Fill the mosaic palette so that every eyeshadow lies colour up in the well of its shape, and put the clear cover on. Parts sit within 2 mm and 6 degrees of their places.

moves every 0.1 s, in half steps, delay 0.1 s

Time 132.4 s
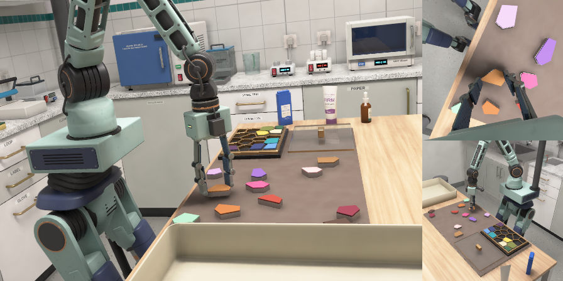C516 R489602504501600500587500549059e439459517

R509458531500520500500
R516470557500536500500
R522480582502552501500
R528490604502564501500
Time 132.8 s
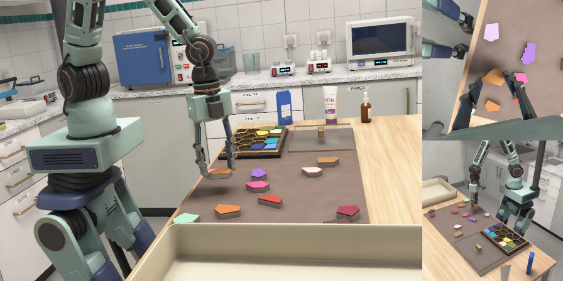C516 R492595516500600500597500525059e438456526

R534496617502574501500
R535500623500578500500
R534500620501578498500
R533500621503578499500
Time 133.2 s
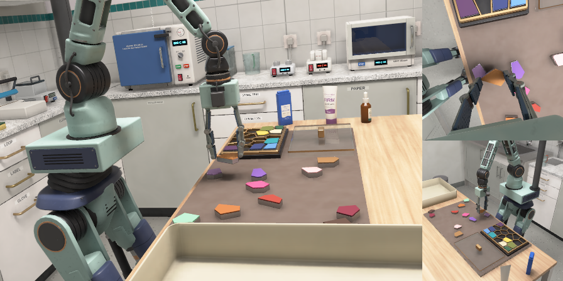C516 R499594542500600499595500469059e444456538

R533500621503578499500
R533500621503578499500
R533500621503578499500
R533500621503578499500
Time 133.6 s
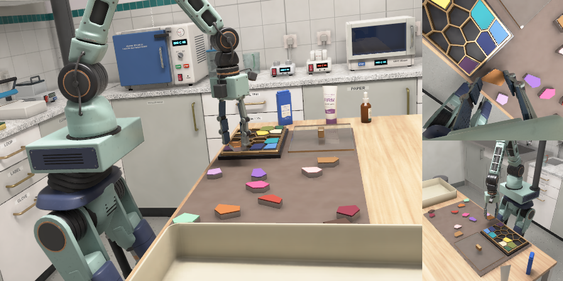C516 R506594567499600499563500422059e451458550

R534500624503580499500e528520573
R535502623501580498500
R533504621501578498500
R529508609503570499500
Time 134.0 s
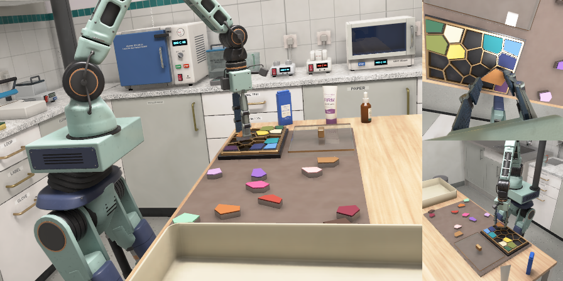C516 R514595594500600499509499400059e457464567

R525508593503560499500
R520510571501548498500
R513510551501532498500
R508508529503520499500
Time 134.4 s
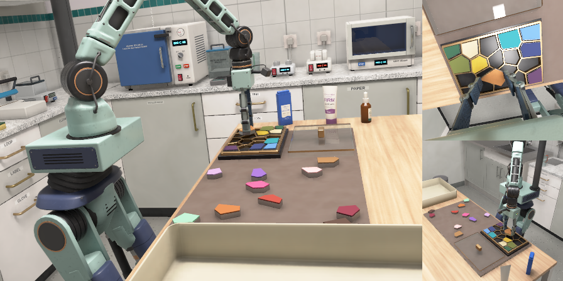C516 R518597610500600500473500404059e460469578

R504504512501510498500
R502502504501504498500
R501500503
hold
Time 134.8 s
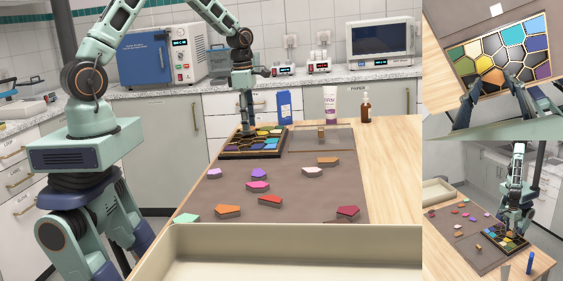C516 R519598612500600500468500405059e460470579

hold
R498510499500498500500
R498520499
R500524500
R500518500
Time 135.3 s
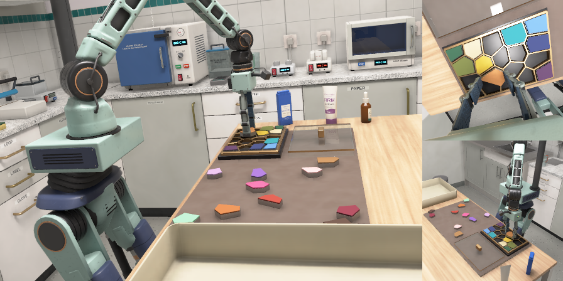C516 R519600612500600500469500405059e461472580

R500512500
R500506500500500500508
hold
hold
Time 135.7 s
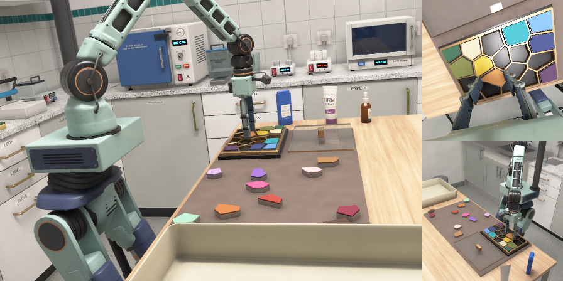C516 R519603612500600500469500405062e462473580

R500498500
hold
hold
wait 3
R500488500
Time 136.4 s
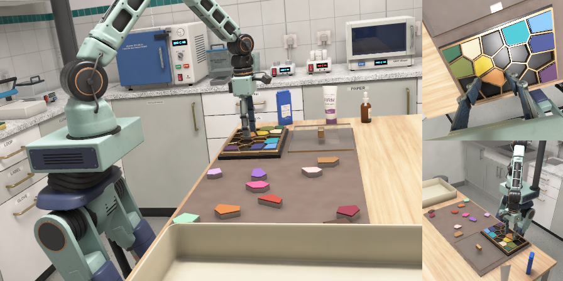C516 R519603612500600500469500405068e462472580

R499478497
R494474487
R486478473
R477484450500502500500
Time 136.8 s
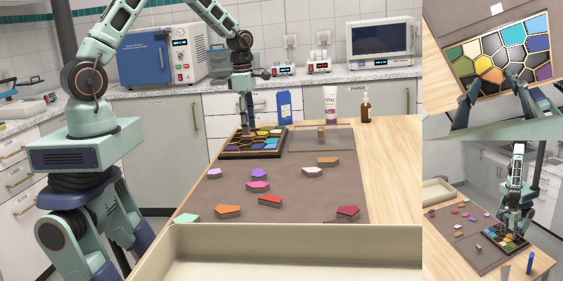C516 R518598610500600500469500405067e459469577

R469490429
R462494409500502500500
R457496398499504502500
R453498393499504502500
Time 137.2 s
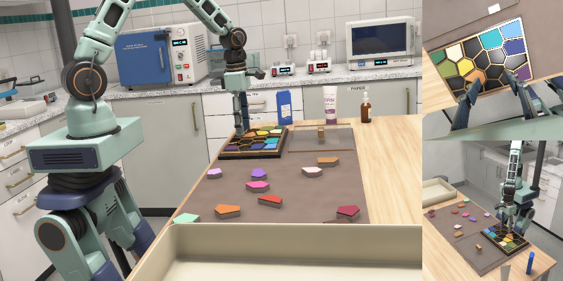C516 R511596594501600501468501405067e453462568

R452500395
R452500395499504502500
R453500393
R454502392497504501500
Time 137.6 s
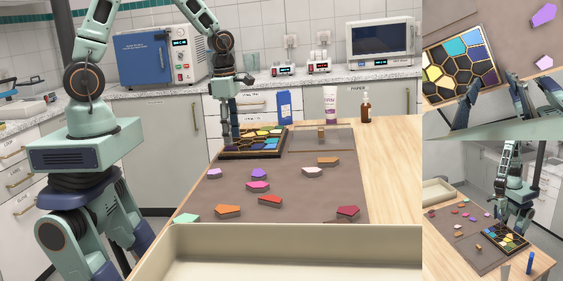C516 R500596571500600501465501406067e446456557

R455504394
R459510407499502502500
R465512420499502502500
R473514437497502501500
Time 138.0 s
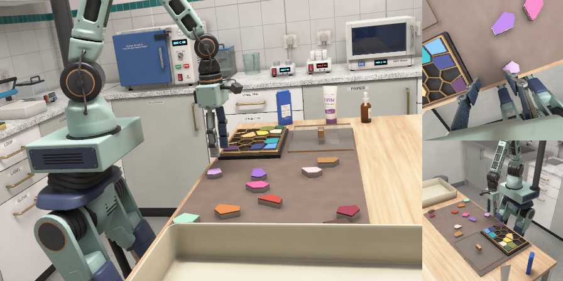C516 R491597549500600501463501407067e441454550

R481512455
R488510474
R494506487500502500500
hold
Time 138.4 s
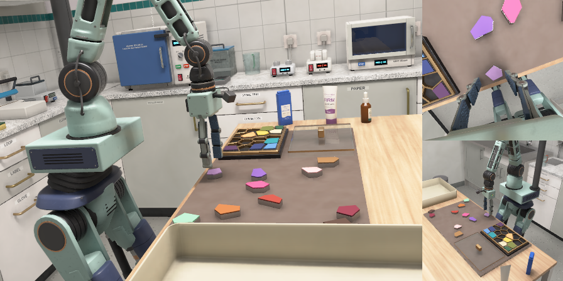C516 R487600541500600500463500407067e442454547

hold
hold
R500512500
R500524500
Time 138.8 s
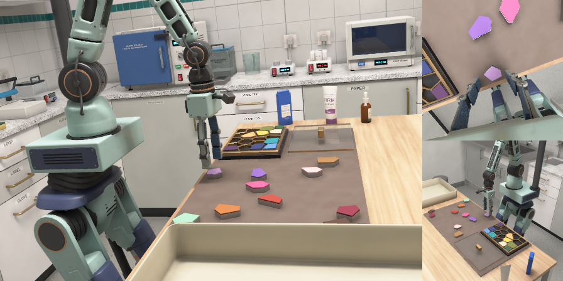C516 R487600541500600500462500407067e443454547

R499528502
R499522502
R500514500
R500508500500500500479
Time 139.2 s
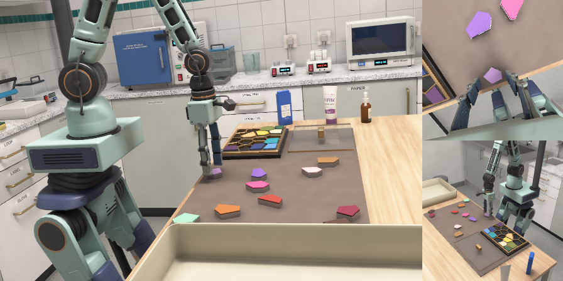C516 R487605541500600500462500407068e448457547

hold
R500500500
hold
hold
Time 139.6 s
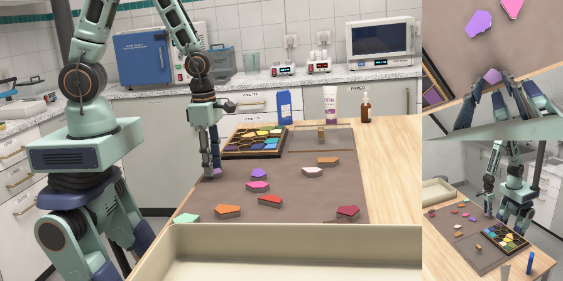C516 R487606541500600500462500407049e448457547

R500480500
R502462501
R505454510500502500500
R516458524500506500500
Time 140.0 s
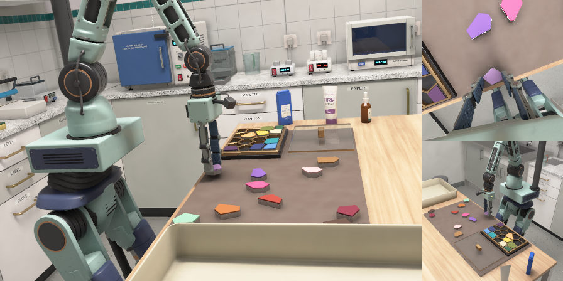C516 R487600541500600500462500408049e442454548

R530468542499512502500
R543480560499518502500
R554490576500522500500
R561496584501524498500
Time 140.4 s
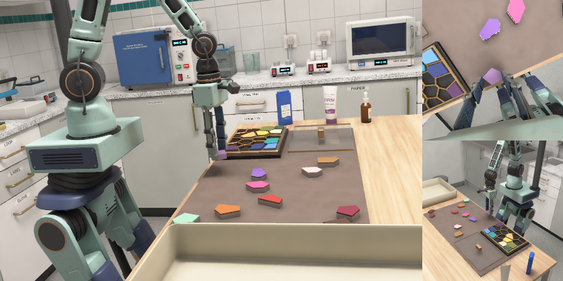C516 R495594551500600499452499412049e442454553

R561500587501526498500
R563500588503526499500
R563502588503526499500
R561504587501524498500
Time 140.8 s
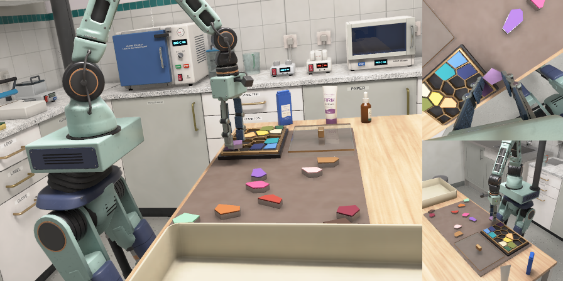C516 R508594570499600499436499423049e451460562

R555508579501522498500
R549510570501520498500
R538510552501516498500
R527510536501512498500
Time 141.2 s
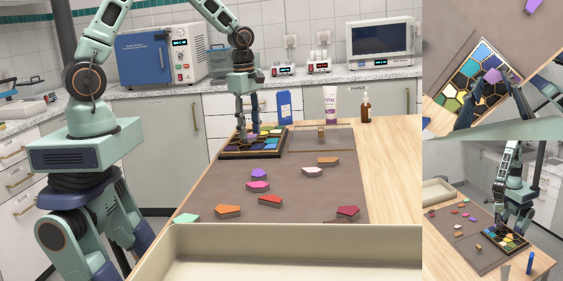C516 R520596586499600499425499434049e458466571

R516508519
R508504510501502498500
R502502504
hold
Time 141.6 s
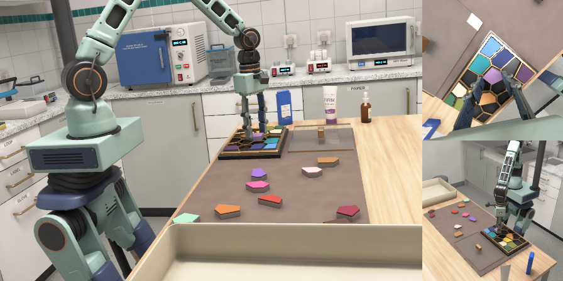C516 R523597590500600500422500437049e460468573

hold
R498512499
R497522501
R499524502
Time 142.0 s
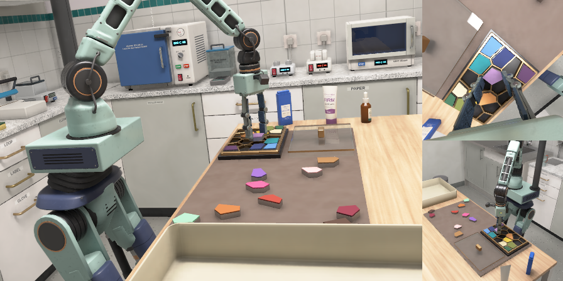C516 R522599590500600500422500437049e461469573

R500518500
R500512500
R500508500500502500510
R500502500500502500508
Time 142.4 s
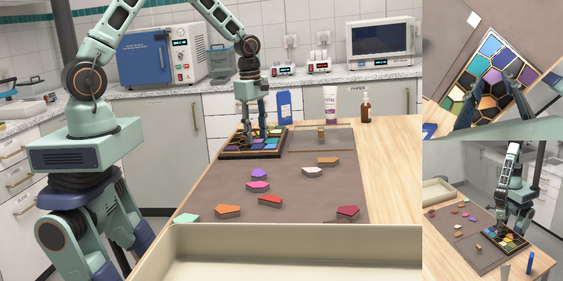C516 R522603590500600500422500437049e462470574

R500498500
hold
hold
hold
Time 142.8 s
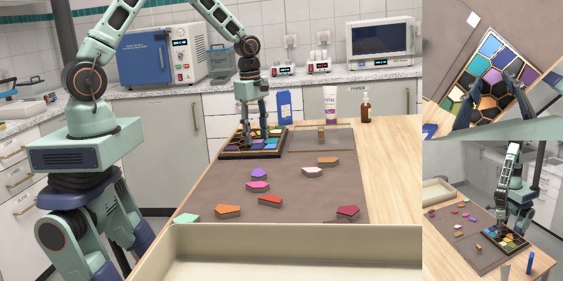C516 R522603590500600500422500438058e462470574

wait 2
R500488500
R499476497500498500500
R499472486500496500500
R498478468500492500503
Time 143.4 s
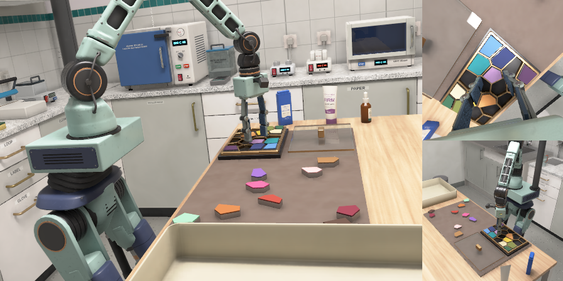C516 R522599589500600500423500437058e460468573

R496484441500486500503
R491490415499480502500
R491494393499474502500
R491496382500470500500
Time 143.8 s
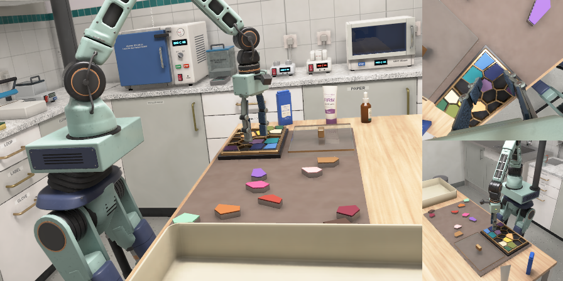C516 R521596573500600500432500426061e459464563

R488498378500468500500
R487500377499468502500
R488500378499468502500
R489500376500470500500
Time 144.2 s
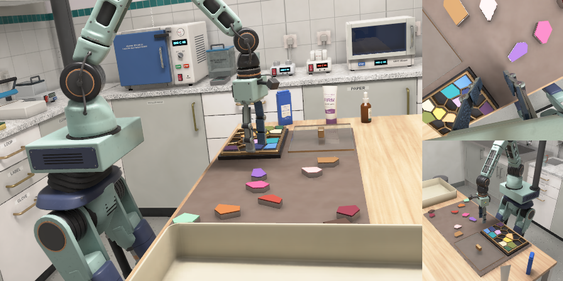C516 R518596546500600500452500412061e457462550

R489502373498470499500
R488506378497470501500
R491510393499472502500
R490512405499474502500
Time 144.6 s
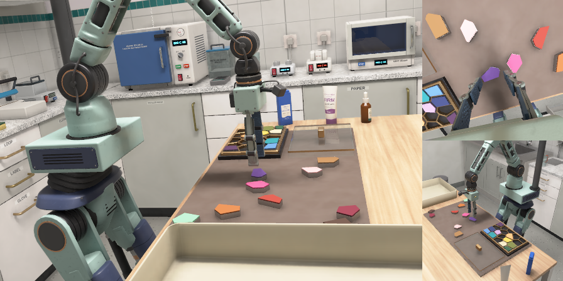C516 R516597521500600501472500404061e458463537

R493512428498480499500
R495512450498488499500
R497510470497494501500
R501506484497496501500
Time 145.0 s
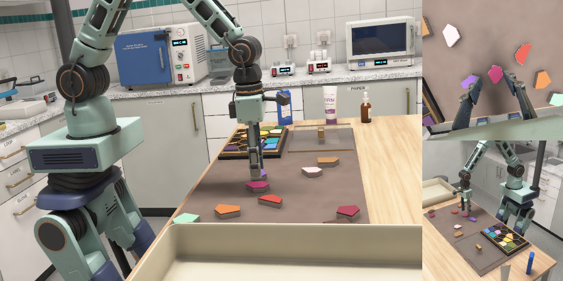C516 R515600509500600500482500402061e459465530

R501502494
R498500499500500500500
hold
R500500500
